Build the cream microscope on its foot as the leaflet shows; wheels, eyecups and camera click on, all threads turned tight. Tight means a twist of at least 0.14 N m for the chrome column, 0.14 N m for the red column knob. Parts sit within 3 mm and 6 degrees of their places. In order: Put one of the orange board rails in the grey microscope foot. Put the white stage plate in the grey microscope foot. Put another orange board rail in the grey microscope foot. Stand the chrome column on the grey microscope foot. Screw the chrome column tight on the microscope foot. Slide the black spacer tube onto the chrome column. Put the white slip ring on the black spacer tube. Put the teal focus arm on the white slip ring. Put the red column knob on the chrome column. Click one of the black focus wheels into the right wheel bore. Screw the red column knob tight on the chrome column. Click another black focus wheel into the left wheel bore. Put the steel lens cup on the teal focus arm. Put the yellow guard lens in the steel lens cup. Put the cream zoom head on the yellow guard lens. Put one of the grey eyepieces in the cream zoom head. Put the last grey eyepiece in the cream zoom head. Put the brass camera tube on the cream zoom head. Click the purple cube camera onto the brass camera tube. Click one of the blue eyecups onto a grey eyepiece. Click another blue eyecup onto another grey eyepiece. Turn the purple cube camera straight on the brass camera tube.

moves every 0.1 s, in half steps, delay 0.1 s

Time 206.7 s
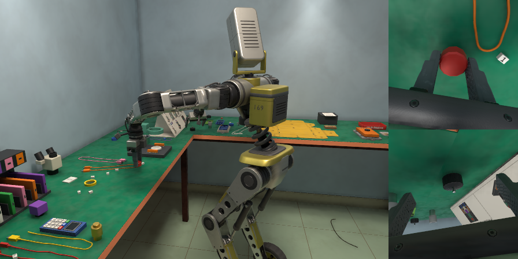C515 R500623730481576561405500470110e572544697 L432628567500600500521500598035e460546507

R490498533495454497460e546508517
R489498547495440497460
R489500547497434501484
R490500538501438503500
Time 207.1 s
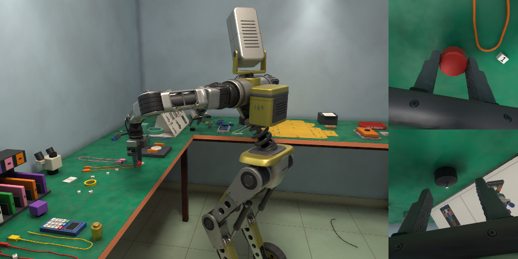C515 R498623739460579547424500435054e582545700 L432628567500600500521500598035e460546507

R493502528502446504500
R492512521504460505500
R496532519505480503500e492522498
R497544512e480526495
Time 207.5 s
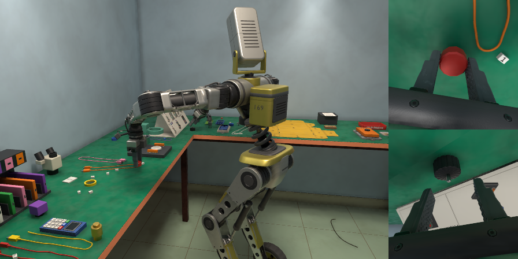C515 R496627744446576535446500416054e584549700 L432628567500600500521500598035e460546507

R497542505500498500500e485526494
R499528502e493522496
R500514500e501516498
R500504500500500500460e503506499
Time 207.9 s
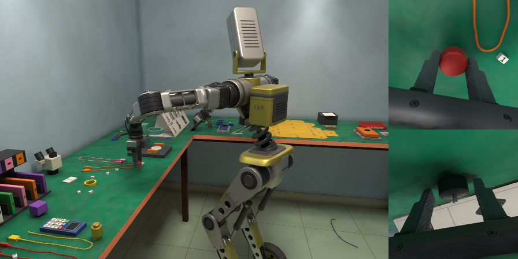C515 R496633745445576534447500415054e582553699 L432628567500600500521500598035e460546507

R502500501501500498460
R500498500500500500460
R498500499500500500490
R500500500500500500490
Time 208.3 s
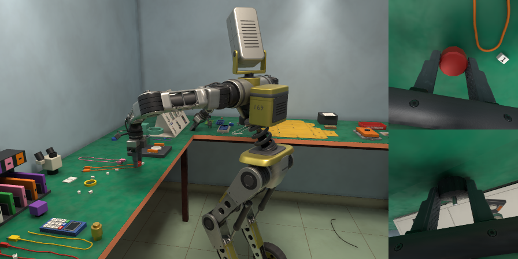C515 R496633745446576534447500416036e582553699 L432628567500600500521500598035e460546507

R500500500500500500490
hold
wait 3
R506472497494504503500
R512448495484512507500
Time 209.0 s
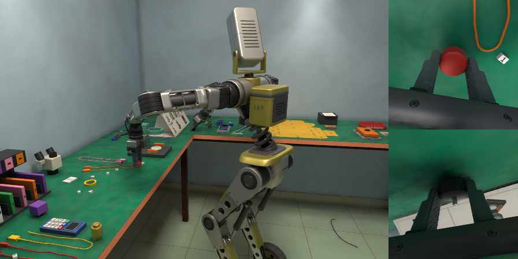C515 R496633745446577534446499416036e583552700 L432628567500600500521500598035e460546507

R516450493469524514500
R519470490453532521500
R522478490448536523500
R525480489447538520500
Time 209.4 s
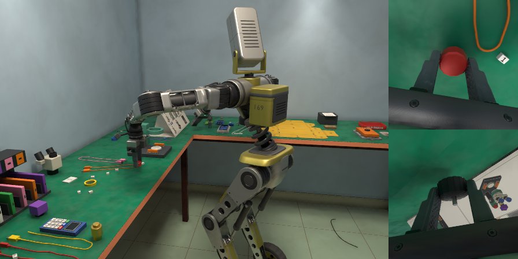C515 R500623743442578525433472431036e592551701 L432628567500600500521500598035e460546507

R528482488446538517500
R529486489444538516500e534504501
R530490487442538513500
R530492487441538510500
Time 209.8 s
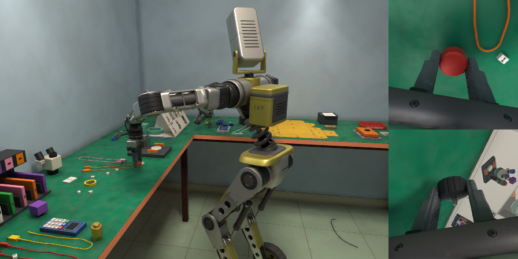C515 R506620741437577510424442471036e600552702 L432628567500600500521500598035e460546507

R532496488442538508500
R532500488441536505500
R532502488441536503500
R530506487442536501500
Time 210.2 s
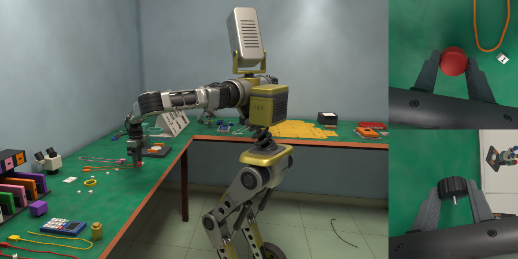C515 R513619738434575494426436520036e605554701 L432628567500600500521500598035e460546507

R530510487441536498500
R529514489440534496500
R527518490440532493500
R525518489441532491500e497534494
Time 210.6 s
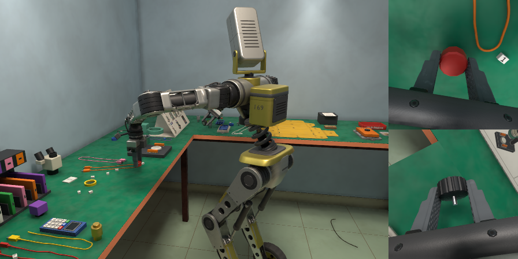C515 R519622736432570480436457564036e605558700 L432628567500600500521500598035e460546507

R522520490443532488500e492540493
R521522491445528487500e486538492
R516528493460520489500e483534493
R513534494479510492500e486532492
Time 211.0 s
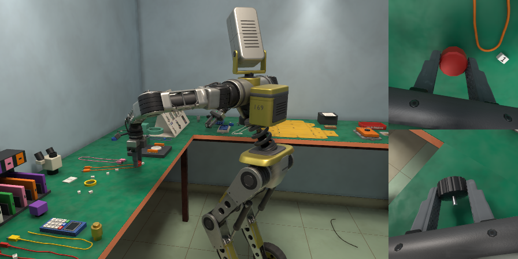C515 R524626734432565466451494587036e603566699 L432628567500600500521500598035e460546507

R508530498492504498500
R503522499
R500512500
R500504500500500500514
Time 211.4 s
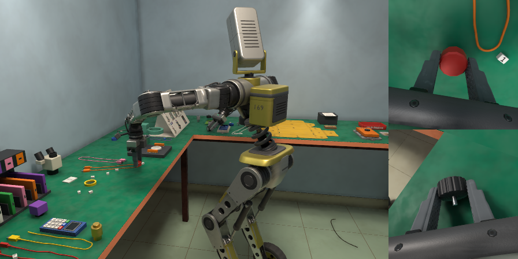C515 R525632733432564464454500589036e601569698 L432628567500600500521500598035e460546507

hold
hold
hold
R500500500502500497500
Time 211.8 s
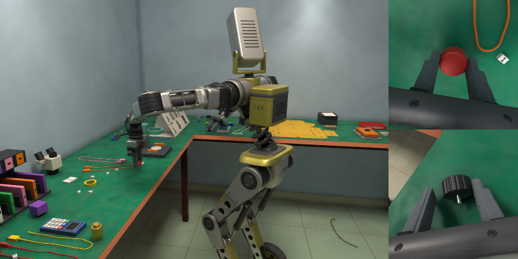C515 R526632733432564464454500589050e601569698 L432628567500600500521500598035e460546507

R498502499511500481500
R497504498520500461500
R497504498527500449500
R500506500531500439500
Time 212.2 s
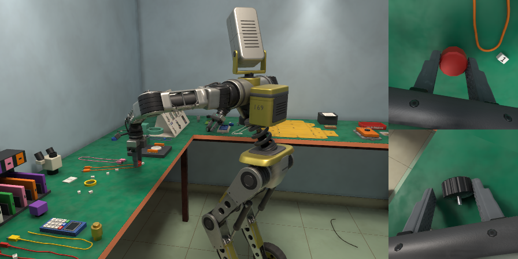C515 R525633733446579472454500589050e601563700 L432628567500600500521500598035e460546507

R500504500532500437500
R500502500533500436500e426456504
R502504501534500437500
R503502502534500437500
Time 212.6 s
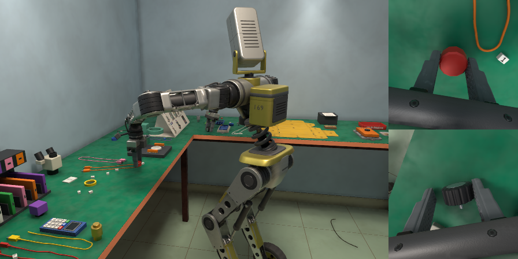C515 R525633733488599493453500589050e587554700 L432628567500600500521500598035e460546507

R503502502533500436500
R501498503531500439500e385504459
R500498500527500449500
R500498500519500463500
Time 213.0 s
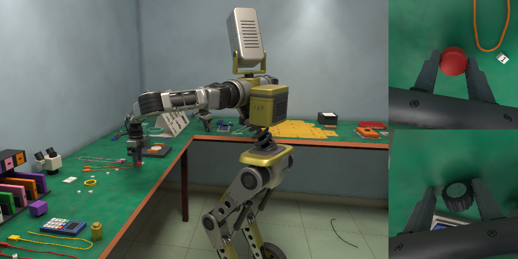C515 R525633733533593517454500589050e564554693 L432628567500600500521500598035e460546507

R501500498509500480500
R500500500504500493460
R500500500501500498460
R499502497500500500460
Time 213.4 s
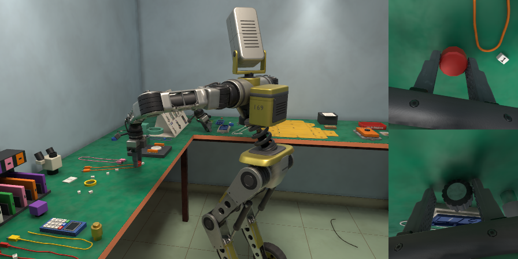C515 R526633733545586523454500589036e559556689 L432628567500600500521500598035e460546507

hold
hold
hold
R500478500 L500486504500482500500
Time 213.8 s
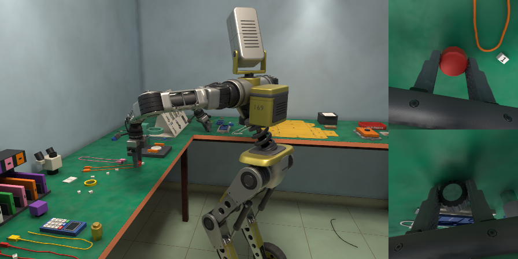C515 R525633733545586523454500589036e559556689 L432628567500600500521500598035e460546507

R500456500 L498472511500462500500
R501462503 L496456514500446500500
L497450517500434500500
L496448519500428500500
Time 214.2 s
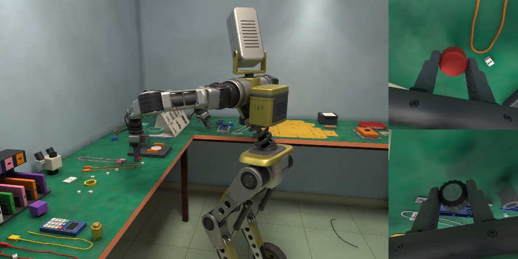C515 R525627733544586523454500589036e561552691 L431620570500600500484500599035e460545507

L495446520500428500500
L495446520498428499500e495480513
L496446519498428499500
L498446520500428500500
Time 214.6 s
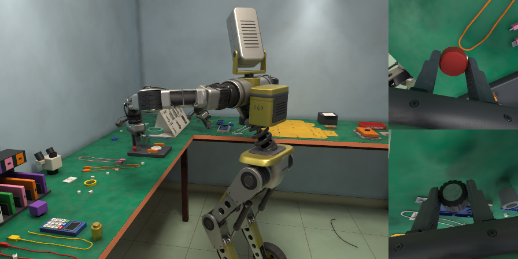C515 R525627733545586523454500589036e561552691 L430608574500600500436500577035e459541509

L498448520500428500500
L496448519500428500500
L496446519500428500500
L496448519500428500500
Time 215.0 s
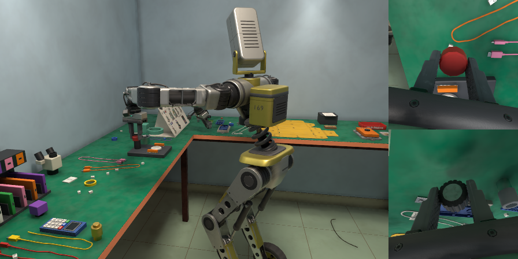C515 R525627733545586523454500589036e561552691 L430597578500600500406500533035e458539512

L495450520500428500500e492478521
L497454521500428500500
L497458521500428500500
L497462521500428500500
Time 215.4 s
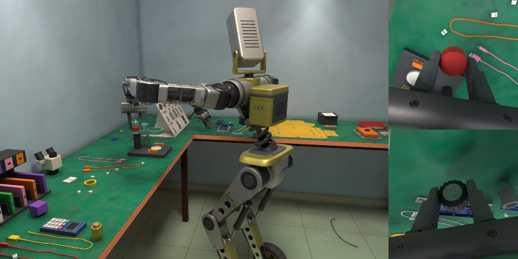C515 R525627733545586523454500589036e561552691 L429587583500600500402500480035e456535516

L494462522500426500500
L494466522500426500500
L495468525500428500500e495478525
L494466534500428500500e493472535
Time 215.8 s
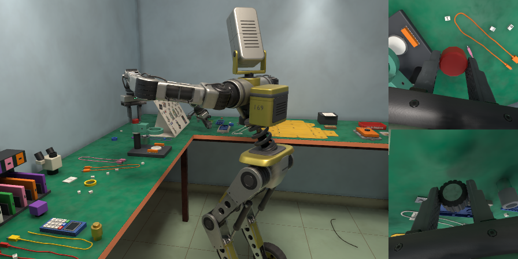C515 R525627733545586523454500589036e561552691 L428579588500600500426500433035e455531521

L493464544500428500500e492474546
R500500500 L490470550499428502500e492476553
L491478552499428502500e494478554
L490490554500428500500e495486553
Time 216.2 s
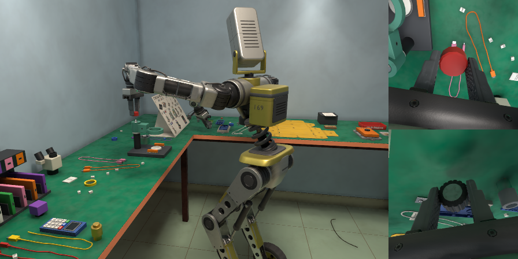C515 R525627733545586523454500589036e561552691 L426573598500600499471499404035e453526532

L490498554502428501500e496486555
L490504554502428501500
L490504554502428501500
L490508554500428500500
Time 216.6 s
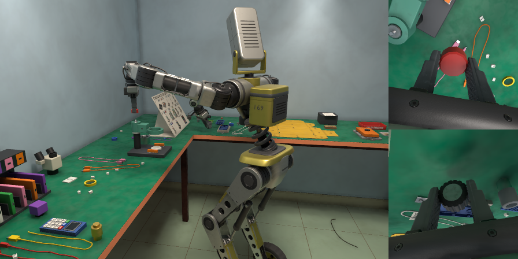C515 R525627733545586523454500589036e561552691 L424573609500600500524500403035e453524544

L490510554500428500500
L491512555500428500500
L489514556501428503500e508498562
L489518556501428503500e511502562
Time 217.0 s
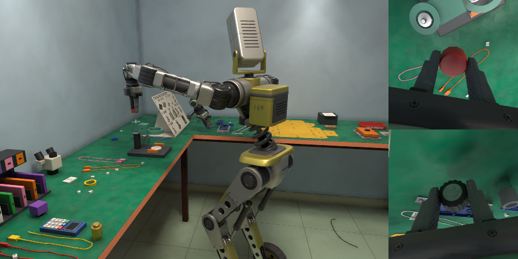C515 R525627733545586523454500589036e561552691 L421575621500600499571499429035e454524557

L491518552502428501500e512506560
L491520543500432500500
L493520535500440500500
L495532525500462500500
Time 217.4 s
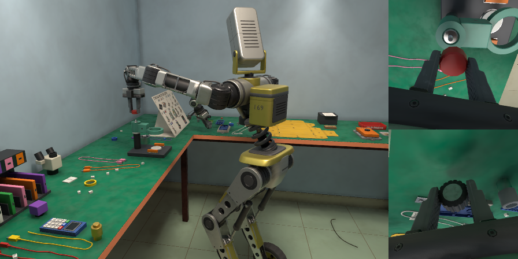C515 R525627733545586523454500589036e561552691 L420580631500600499596499472035e456527569

L495540516
L498530508501498503500
hold
L500500500500500500500
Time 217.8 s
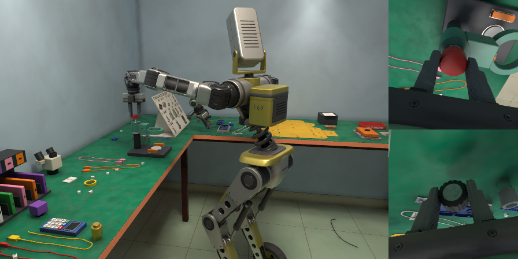C515 R525627733545586523454500589036e561552691 L419586633499600500598501478035e456530571

hold
L500500500
hold
L503504499
L503510499
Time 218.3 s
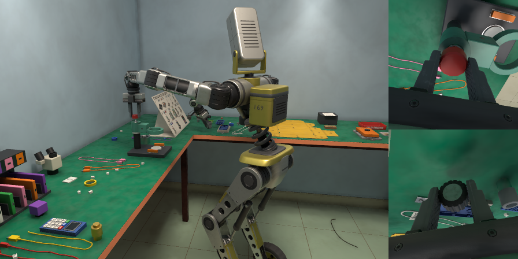C515 R525627733545586523454500589036e561552691 L419586633500600500598500478035e456530571

L501510498
hold
hold
hold
